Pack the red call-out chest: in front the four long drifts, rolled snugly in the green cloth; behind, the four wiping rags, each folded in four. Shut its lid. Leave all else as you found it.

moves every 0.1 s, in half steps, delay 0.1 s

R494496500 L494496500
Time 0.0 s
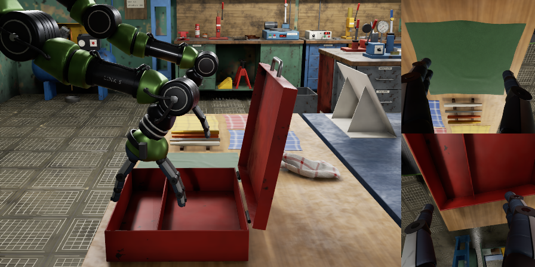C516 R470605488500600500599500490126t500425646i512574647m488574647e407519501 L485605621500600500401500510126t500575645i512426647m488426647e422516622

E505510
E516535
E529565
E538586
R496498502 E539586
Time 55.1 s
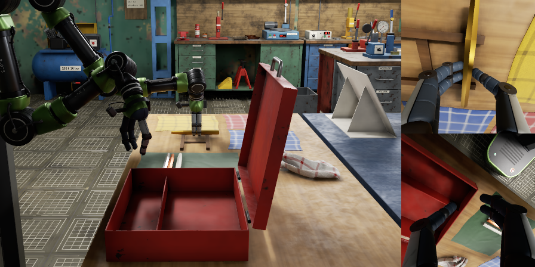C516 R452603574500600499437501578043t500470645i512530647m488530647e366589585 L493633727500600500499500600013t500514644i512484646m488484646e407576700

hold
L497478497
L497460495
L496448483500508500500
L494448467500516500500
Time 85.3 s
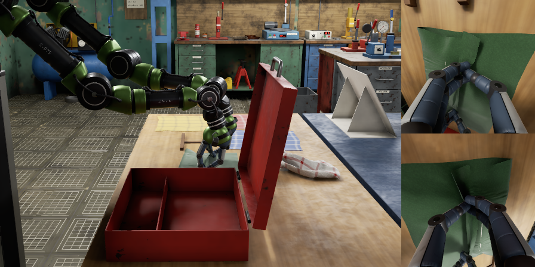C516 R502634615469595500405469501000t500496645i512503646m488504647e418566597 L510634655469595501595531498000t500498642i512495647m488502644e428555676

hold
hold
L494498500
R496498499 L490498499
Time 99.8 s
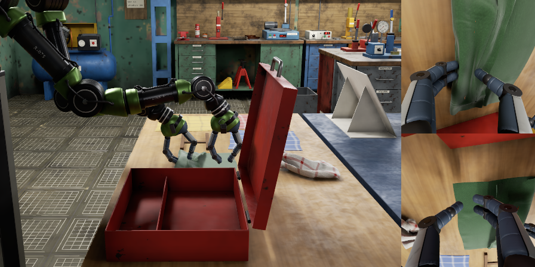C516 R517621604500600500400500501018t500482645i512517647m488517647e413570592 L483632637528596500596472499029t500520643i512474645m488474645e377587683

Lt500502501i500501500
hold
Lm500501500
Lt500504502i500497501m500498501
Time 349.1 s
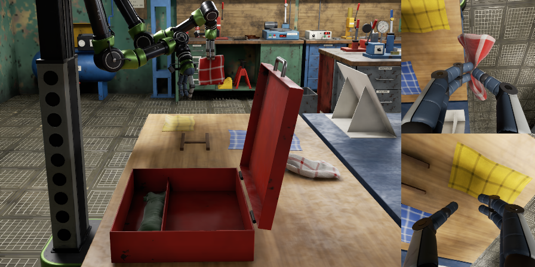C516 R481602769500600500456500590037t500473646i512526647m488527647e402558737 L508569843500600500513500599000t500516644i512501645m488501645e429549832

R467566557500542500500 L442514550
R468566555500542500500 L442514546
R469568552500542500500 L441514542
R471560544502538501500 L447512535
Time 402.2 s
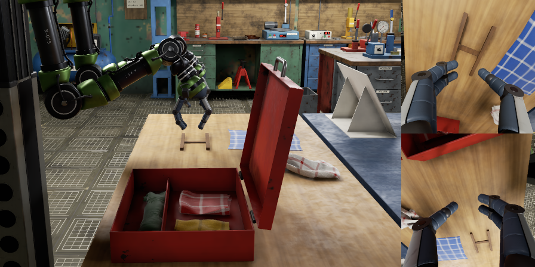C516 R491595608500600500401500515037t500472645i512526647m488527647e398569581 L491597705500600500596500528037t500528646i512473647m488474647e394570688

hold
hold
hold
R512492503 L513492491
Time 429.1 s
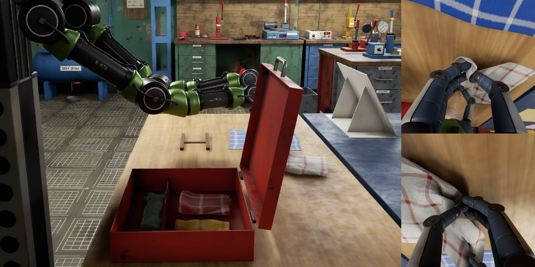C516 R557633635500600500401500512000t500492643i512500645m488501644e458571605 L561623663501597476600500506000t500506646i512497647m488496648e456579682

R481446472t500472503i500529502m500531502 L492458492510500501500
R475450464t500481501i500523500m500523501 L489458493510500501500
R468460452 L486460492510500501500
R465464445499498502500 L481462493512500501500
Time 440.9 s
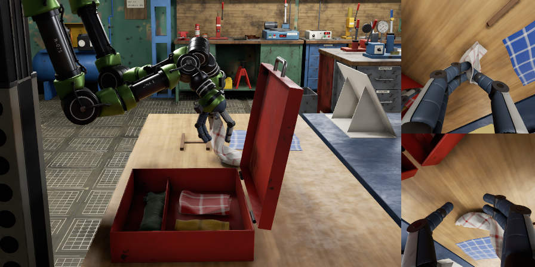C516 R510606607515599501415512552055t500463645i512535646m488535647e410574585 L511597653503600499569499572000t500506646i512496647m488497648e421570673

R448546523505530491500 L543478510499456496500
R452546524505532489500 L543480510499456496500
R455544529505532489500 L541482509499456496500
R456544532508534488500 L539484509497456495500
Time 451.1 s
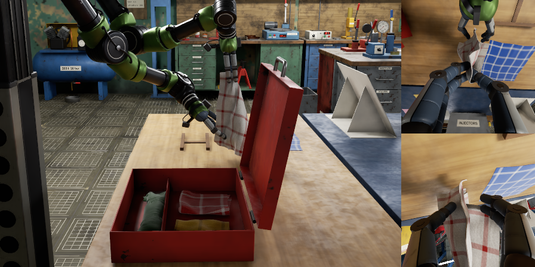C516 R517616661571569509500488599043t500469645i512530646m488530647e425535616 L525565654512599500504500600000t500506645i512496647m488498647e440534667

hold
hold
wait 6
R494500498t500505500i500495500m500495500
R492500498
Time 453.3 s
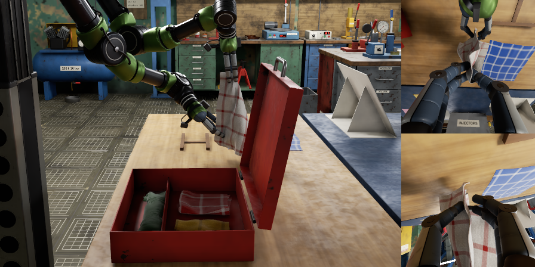C516 R515616660571569509500488599010t500487645i512515646m488513647e424536616 L525565654512599500504500600000t500506645i512496647m488498647e440534667

Rt500505500i500496500m500494500
Rt500505500i500495500m500494500
Rt500505500i500495500m500494500
Rt500505500i500495500m500494499
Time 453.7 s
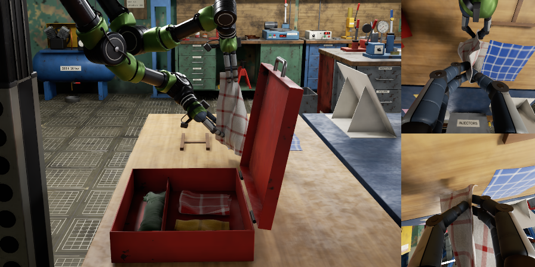C516 R516616661571569509500488599000t500493646i512511646m488506647e424536616 L525565654512599500504500600000t500506645i512496647m488498647e440534667

Rt500506499i500495500
Rt500503499i500495500m500496498
Ri500494499
Ri500493499
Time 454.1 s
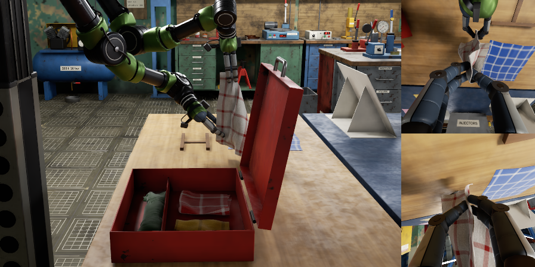C516 R516616661571569509500488599000t500494647i512507647m488506648e424536616 L525565654512599500504500600000t500506645i512496647m488498647e440534667

Rt500507497i500496498m500493497
Rt500514494i500492496m500489496
Rt500519490i500488493m500485493
Rt500520489i500486493m500484492
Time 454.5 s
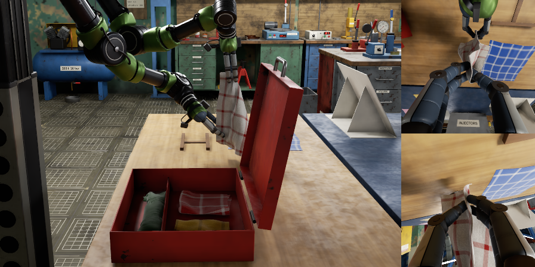C516 R516616661571569509500488599000t500493647i512506647m488505648e424536616 L525565654512599500504500600000t500506645i512496647m488498647e440534667

hold
hold
hold
R492496490495496503500
R489494480490492508500 L498498501498500499500
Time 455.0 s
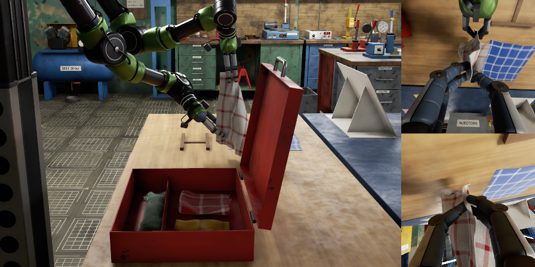C516 R515616660571570509500488599000t500494646i512505647m488505647e424536616 L525565654512599500504500600000t500506645i512496647m488498647e440534667

R483490464482486512500 L499498502496500499500
R478486452477482516500i500487494 L501498504494500498500
R478482444474480520500 L503498505
R478480442474478520500 L503498505494502500500
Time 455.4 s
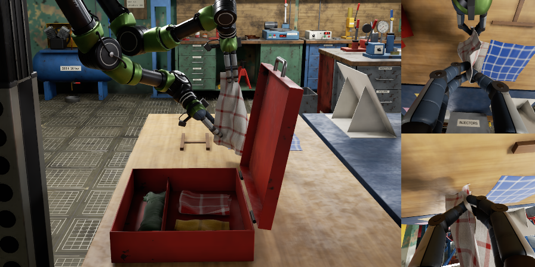C516 R513615655566575507492497600000t500494646i512505647m488505647e421539611 L525565655512599497504502600000t500506645i512496647m488498647e440534667

R485478442472476519500 L503498503494500500500
R489478443474472518500 L503496505494500500500
R495476443474470518500 L505496505494498498500
R497474441477468516500 L505496505494498498500
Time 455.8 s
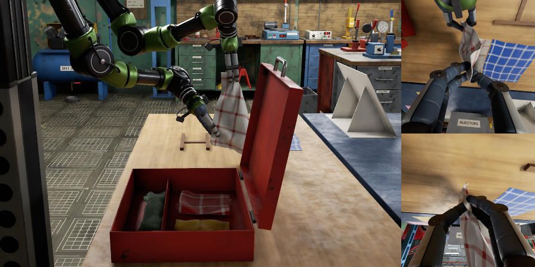C516 R511612646556583504478510597000t500495646i512505647m488505648e416544604 L526565655512599494504505600000t500506645i512496647m488498647e440534668

R502470440477468515500 L503496505494498498500
R504468441477468515500 L503496505494498498500
R508466442477468515500 L503496505494498498500
R509464444477468515500 L505496505494498498500
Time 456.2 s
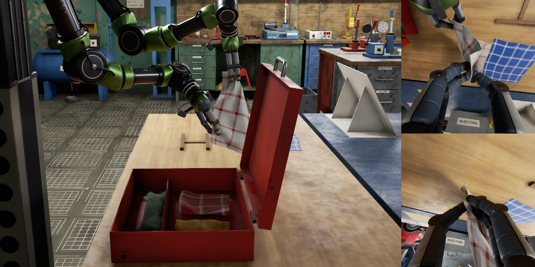C516 R511607637547588503460519590000t500495646i512505647m488505648e412547597 L527564656513599491503509600000t500506645i512496647m488498647e441534669

R510464447477466515500 L505496505494498498500
R512462449479466515500 L505496505494498498500
R514458450481464516500 L503496505494498498500
R516456450486464515500 L501496504494498498500
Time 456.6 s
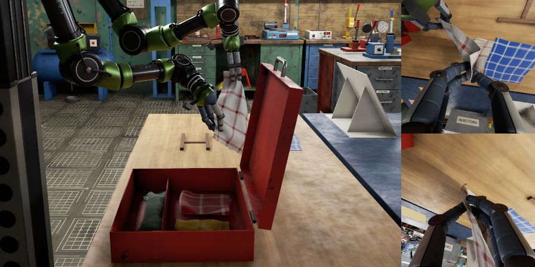C516 R513602628539592500442525578000t500495646i512505646m488505648e410548592 L528564657514598488502512599000t500506646i512496647m488498647e441534670

R520450449486462513500 L501496504494498498500
R524446451488462513500 L501496504494498498500
R528442452488462513500 L503496505494498498500
R531440455488462513500 L503496505492498498500
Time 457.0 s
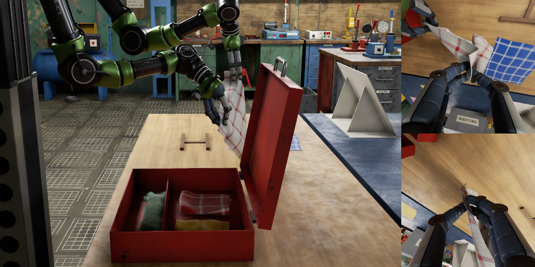C516 R516594620531595500425524562000t500495646i512505646m488505648e410549589 L529564658515598485501515599000t500506646i512496647m488498647e441534671

R531438461488462513500 L503496505
R532436465488462513500 L503496505494498498500
R531436471490464514500 L501496502494498498500
R529434477490466514500 L501496502493496496500
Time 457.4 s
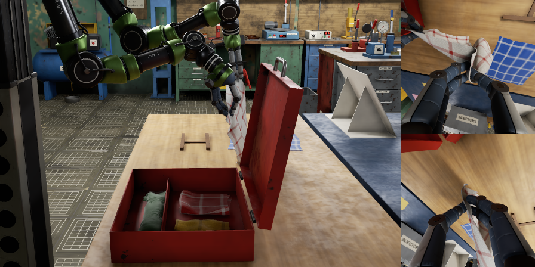C516 R521584614524597500412521543000t500495646i512505646m488505648e413548588 L530563658515597482500518598000t500506646i512496647m488498647e442534672

R528432481492468514500 L499496504
R528428483494468513500 L499498504495496496500
R527426485496470514500 L499496504494498498500
R526426487496470514500 L499496504492498498500
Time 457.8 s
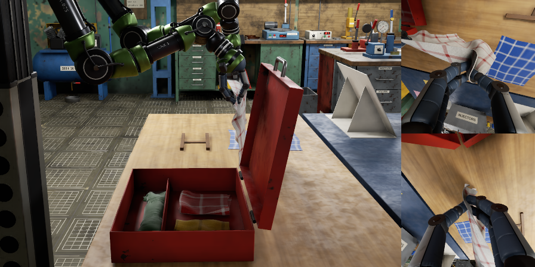C516 R526574611516599500405515526000t500495646i512505646m488505648e421546588 L530563659517596479499522598000t500506646i512496647m488498647e441534673

R524434490497474512500 L499496504494498498500
R518446495498480508500
R509466496498488506500 L498498501498498499500
R503482497499494502500
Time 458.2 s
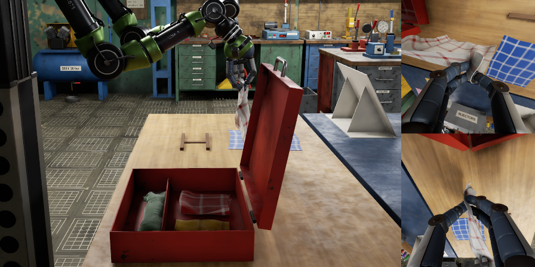C516 R530564609510600500401510512000t500495646i512505646m488505648e429542589 L530563659518595476498525597000t500506646i512496647m488498647e441535674

hold
hold
hold
hold
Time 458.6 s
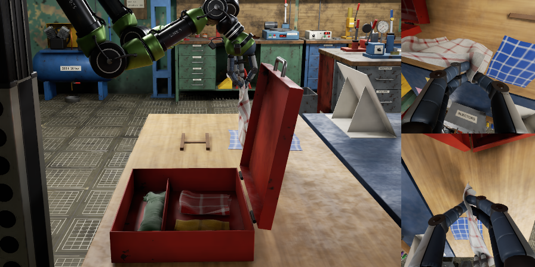C516 R530562609509600500401509510000t500495646i512505646m488505648e431541589 L530563659519595476498525597000t500506645i512496647m488498647e441535674

L498500501
hold
hold
hold
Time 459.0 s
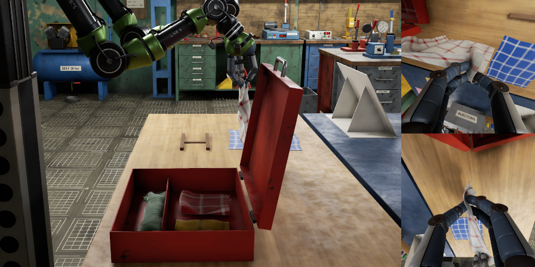C516 R530562609509600500401509510000t500495646i512505646m488505648e431541589 L530563659518595476498525597000t500506645i512496647m488498647e441535674

hold
hold
hold
hold
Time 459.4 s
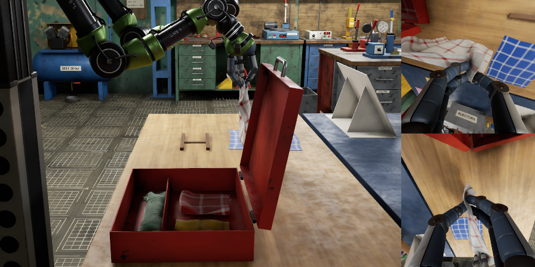C516 R530562609509600500401509510000t500495646i512505646m488505648e431541589 L530563659519595476498525597000t500506645i512496647m488498647e441535674

hold
hold
hold
hold
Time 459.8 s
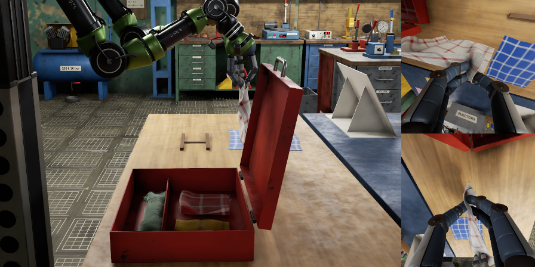C516 R530562609509600500401509510000t500495646i512505646m488505648e431541589 L530563659519595476498525597000t500506645i512496647m488498647e441535674

hold
hold
hold
hold
hold
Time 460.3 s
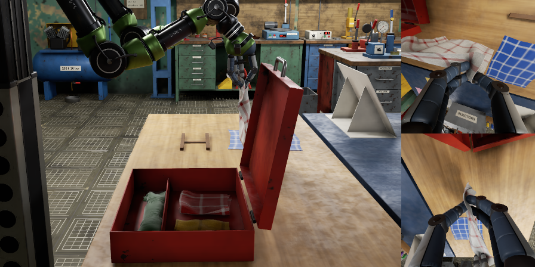C516 R530562609509600500401509510000t500495646i512505646m488505648e431541589 L530563659519595476498525597000t500506645i512496647m488498647e441535674

hold
R502512499 L502512501498500499500
R509526498500500500500 L508524500496500501500
R512542495500498500500 L513542499493502502500
R510554492 L511552497491502504500
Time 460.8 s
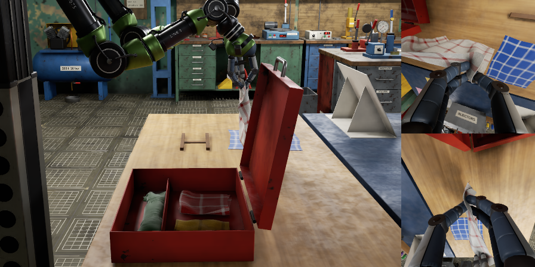C516 R531564609509600500401509510000t500495646i512505646m488505648e431541589 L531564659518595475498526596000t500506646i512496647m488498647e441535675

R500556492498498499500 L501556496486502505500
R486552490 L487552494482502503500
R463546490499500498500 L466544495481504501500
R447540490499500496500 L445540495480504499500
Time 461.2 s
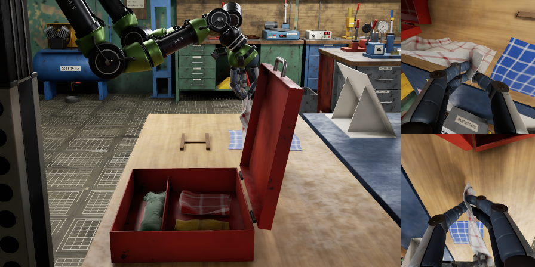C516 R532572608509600499401509509000t500495646i512505646m488505648e429542588 L532573658516593468498533595000t500506646i512496647m488498647e441535676

R438538491 L439538496482502499500
R439538494501500496500 L438540498484502500500
R443542497 L444542499487502503500
R447546498501500498500 L446544500489502503500
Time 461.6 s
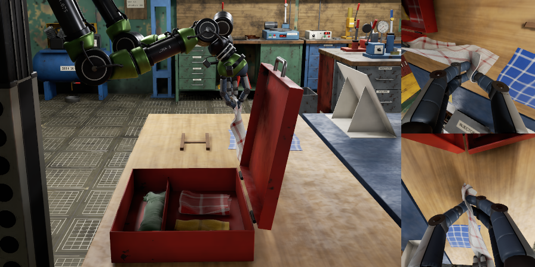C516 R524579607511599499401511509000t500495646i512505646m488505648e419546586 L524579657515590458500542591000t500506646i512496647m488498647e432541679

R449546498499500498500 L449546498489502503500
R449546498499500498500 L448546500489500503500
R449546498 L448548500487500503500
R449546498501500498500 L450546501487500501500
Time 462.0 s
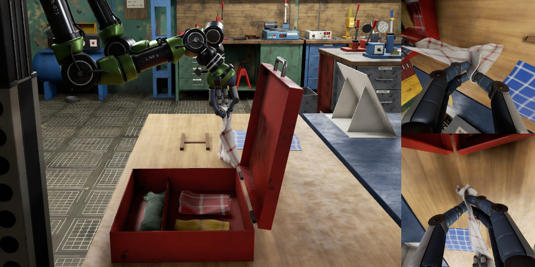C516 R516586606512599499401512509000t500495646i512505646m488505648e410549583 L516587656513587452500548588000t500506646i512496647m488498647e424545681

R449546498501500498500 L450546501489502501500
R449546498 L450546501489502501500
R448546500501500496500 L448548500489502503500
R449546498 L448546500489502503500
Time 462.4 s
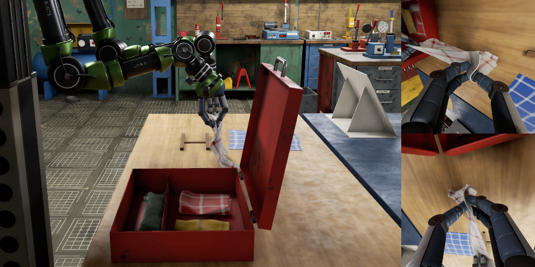C516 R508594606513599499401513509000t500495646i512505646m488505648e401551581 L508594657512584447500554584000t500506646i512496647m488498647e416548683

R447546498 L448546502489502503500
R448544500499500498500 L448546502489500501500
R448544500 L448546502487500501500
R448546500499500498500 L448546500487500501500
